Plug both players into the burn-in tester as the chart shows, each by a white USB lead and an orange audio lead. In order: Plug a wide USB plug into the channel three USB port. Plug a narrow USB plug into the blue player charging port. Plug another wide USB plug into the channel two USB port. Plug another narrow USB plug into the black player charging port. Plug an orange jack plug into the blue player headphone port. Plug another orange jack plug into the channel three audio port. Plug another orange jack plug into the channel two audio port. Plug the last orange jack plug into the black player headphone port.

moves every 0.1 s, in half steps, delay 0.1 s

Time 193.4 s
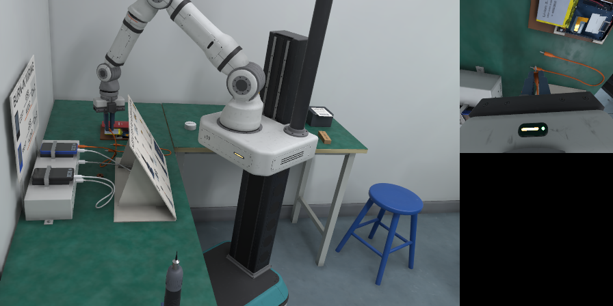C525 R400679646502600496577501563009e449545634

R464502422500400500500
R471504413500400500500
R480506406501402498500
R485512404499408497500
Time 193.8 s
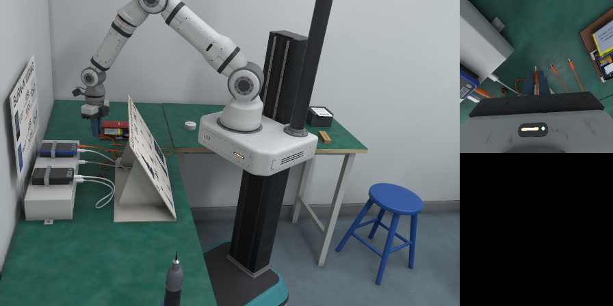C525 R394680629504600500519500598009e445547622

R493532419499424497500
R501552442498444499500
R502556470499470502500
R501550489500488500500
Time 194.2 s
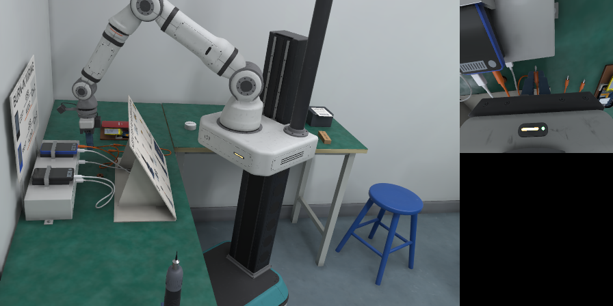C525 R393688616505600502478499598009e441553614

R500530500
hold
hold
hold
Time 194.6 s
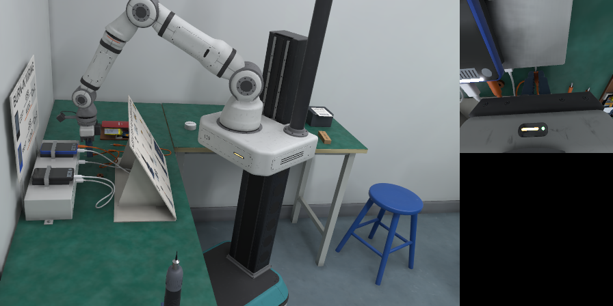C525 R393692616505600502477499597009e439556613

hold
R488500498
R478500495
R474500493499500502500
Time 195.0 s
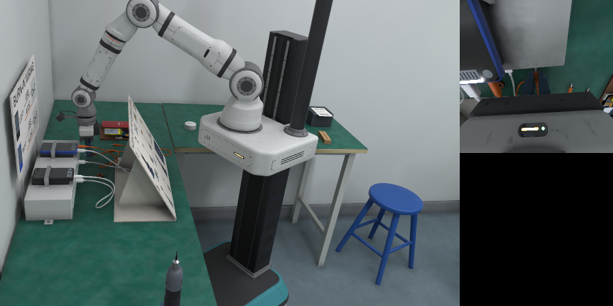C525 R391692615505600502477499597009e438557613

R479500493
R482498495
R484500496
hold
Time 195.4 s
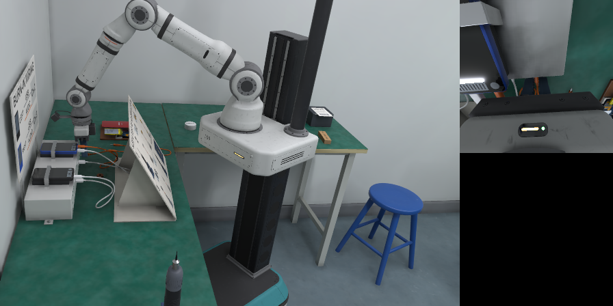C525 R388692614505600501477500597009e438558613

hold
R495502502
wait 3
R497502501
R501500503500500500510
R501500503500500500507
hold
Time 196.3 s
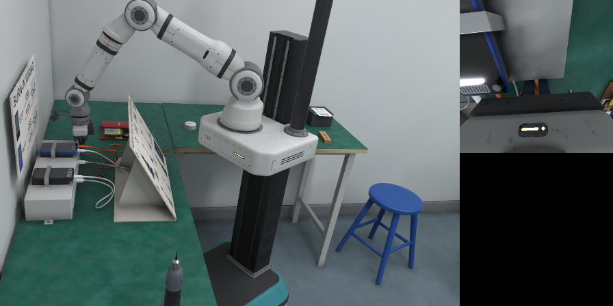C525 R387692614505600501477500597010e438559613

hold
R502500501
R508500502
R514500503
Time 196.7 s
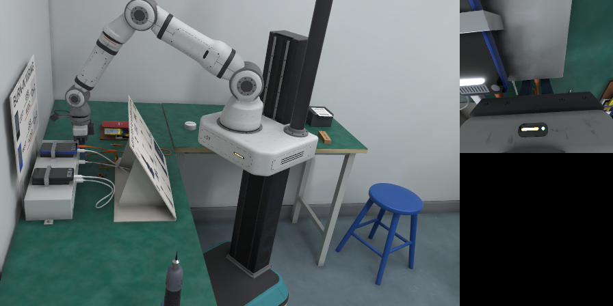C525 R387692614505600501477500597016e438558613

R512500502
R506500501
hold
R500498500500500500484
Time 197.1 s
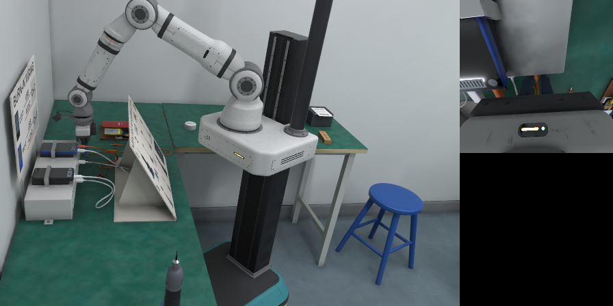C525 R389692615505600501477500597016e438558613

hold
hold
R499500502
hold
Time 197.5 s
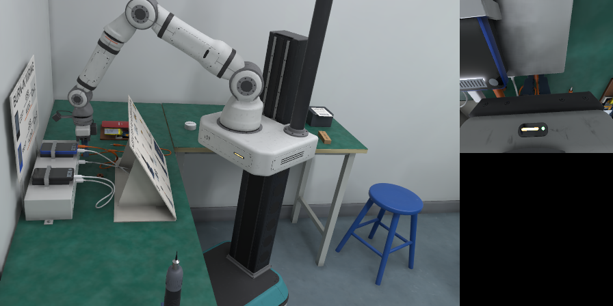C525 R389692614505600501477500597009e438557613

hold
R493500501
R485500499
R480500496501500503500
R477500497
R477500497
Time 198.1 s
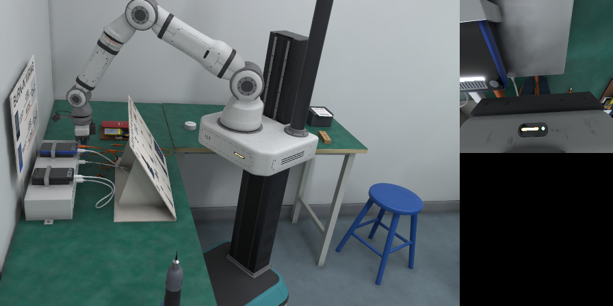C525 R389692614506600502477500597009e437559613

hold
hold
hold
R483498498
R480498499
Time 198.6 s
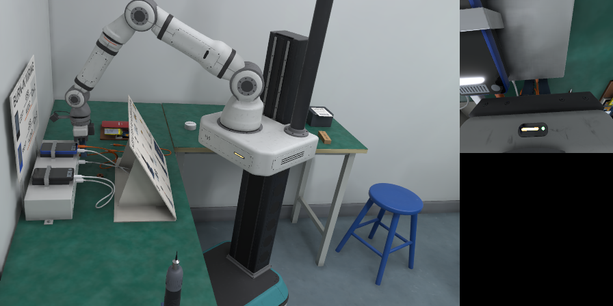C525 R388692614506600502477500597009e437559613

hold
hold
R493498501
R501498503499500502500
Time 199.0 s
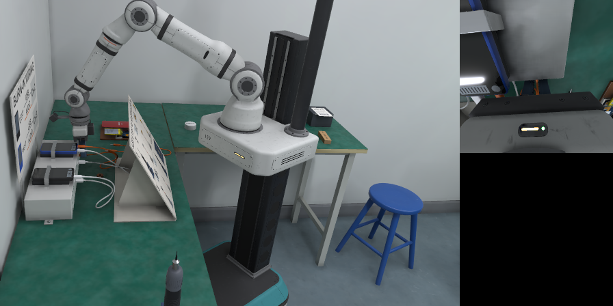C525 R387692614506600501477500597009e437559613

R504498502
hold
hold
R503498504500500500511
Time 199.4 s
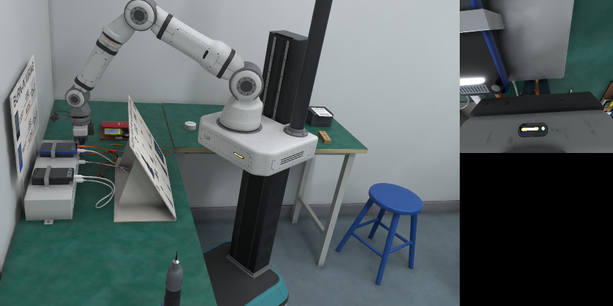C525 R387692614505600501477500597009e438559613

R501496503
R503480504
R503458504
R504428502
R506406505501500498500
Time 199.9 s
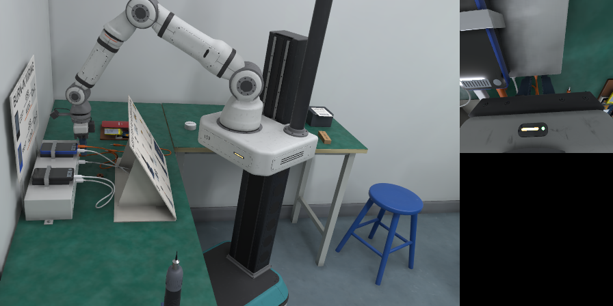C525 R388687615505600501477500597020e441553613

R515398519
R526408536500504500503
R539438563499506502500
R548466584499508502505
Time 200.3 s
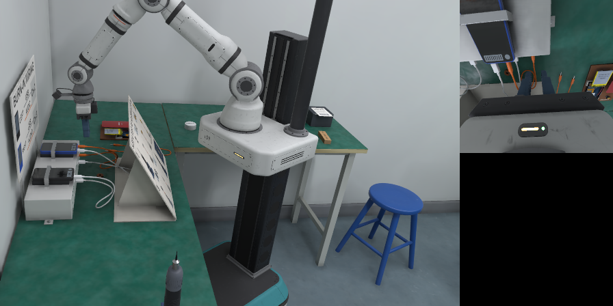C525 R392668619505600501478500598022e450539617

R557492593499510502500
R556506591500510504500
R551530574500508504500
R541552555500506504500
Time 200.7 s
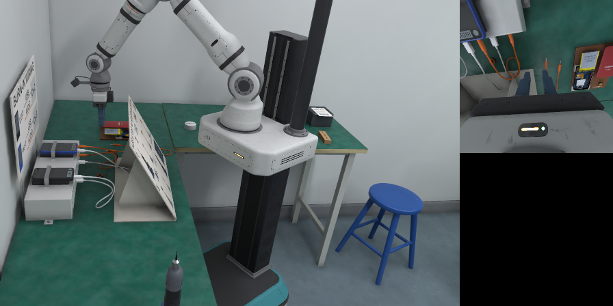C525 R402667638502600500484500599025e455535628

R525574529501504503500
R511578508501502503500
R505570498
R501554498
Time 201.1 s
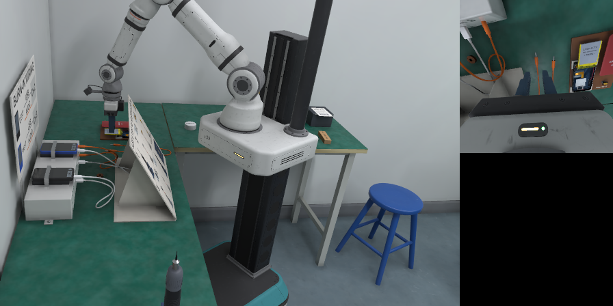C525 R407681643500600500486500599025e449543632

R500530500
hold
hold
hold
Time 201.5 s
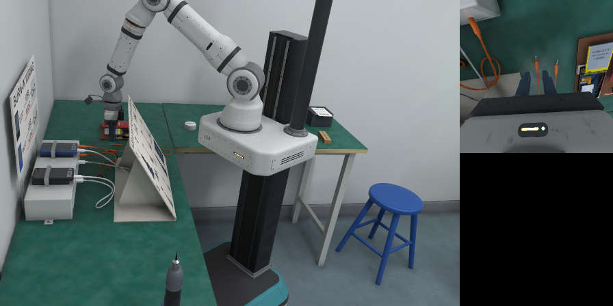C525 R407686643500600500486500599025e448546632

hold
R499512502
R501528503
R500546504
R500554504500498500500
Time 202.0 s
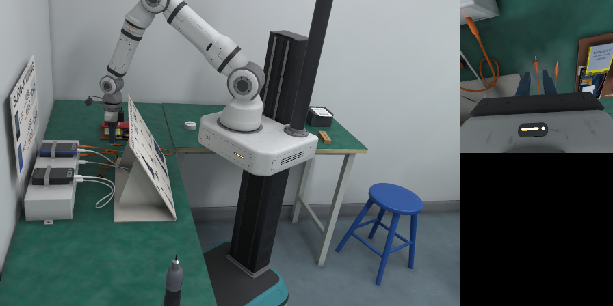C525 R407690643500600500486500599025e445550633

R501548503
R500538500
R500524500
R500516500
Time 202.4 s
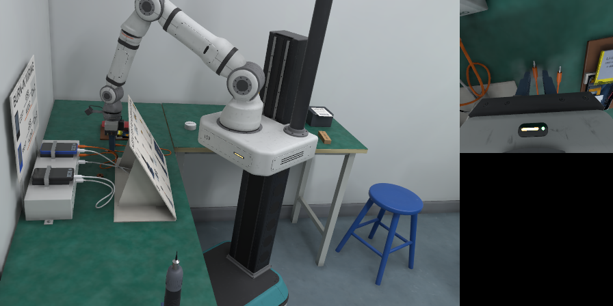C525 R407699644500600500486500599025e442556634

hold
R500502500
hold
R500502500500500500475
hold
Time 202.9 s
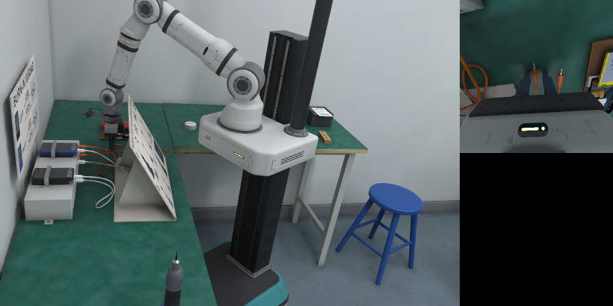C525 R407700644500600500486500599025e441557634

hold
hold
hold
hold
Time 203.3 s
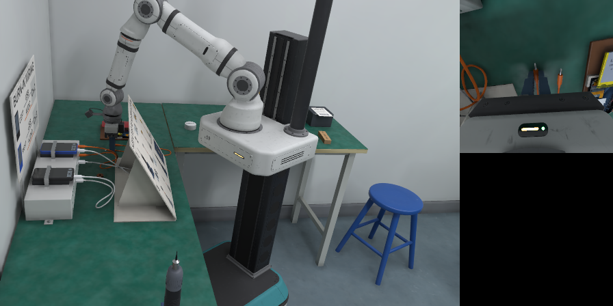C525 R407700644500600500486500599009e441557635

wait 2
R500482496
R499458493
R502422496
R504398500
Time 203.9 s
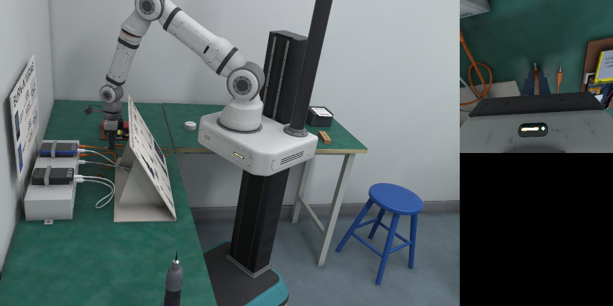C525 R407693643500600500486500599009e445551633

R505386496
R503388481
R499404454501498498500
R493424427499496497500
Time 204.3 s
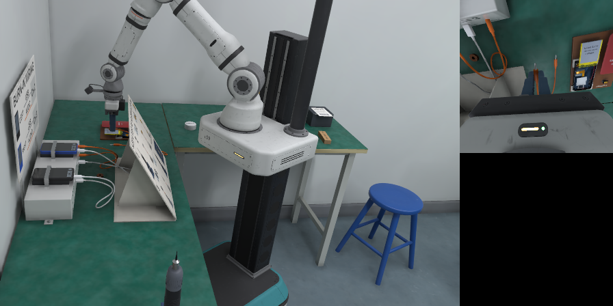C525 R407671639500600500485500599009e456535628

R490454402500496496500
R487478387502496496500
R483496378502494496500
R481506373
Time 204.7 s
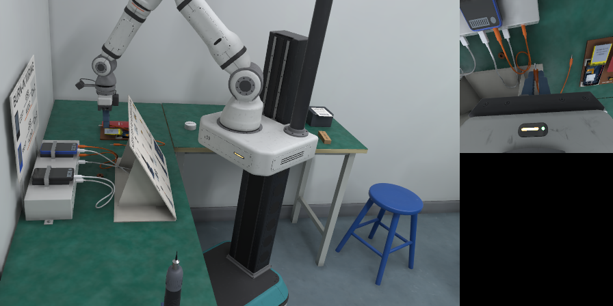C525 R405665617502600502482499598009e457531614

R481510373499494497500
R483514378499494497500
R484524388
R488540403500496500500
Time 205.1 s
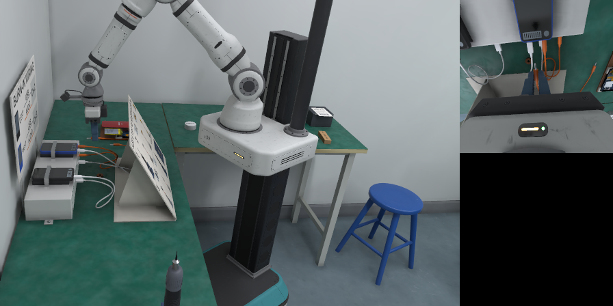C525 R402668593504600502478499598009e454536600

R494558438
R499574472498498504500
R501580494496500507500
R503578499498500508500
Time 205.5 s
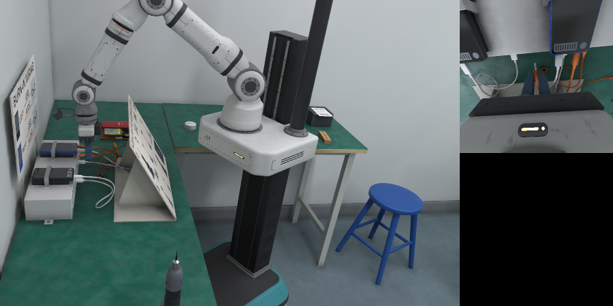C525 R401681584502600501477499597009e448545594

R503566499
R502554501
R500532500
R502512501
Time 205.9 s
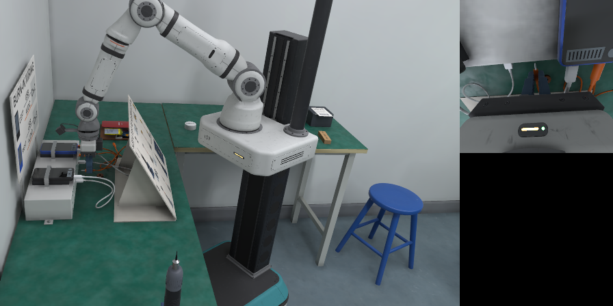C525 R401693584500600501477499597009e443553593

hold
hold
hold
R490498497
R483498493497500501500
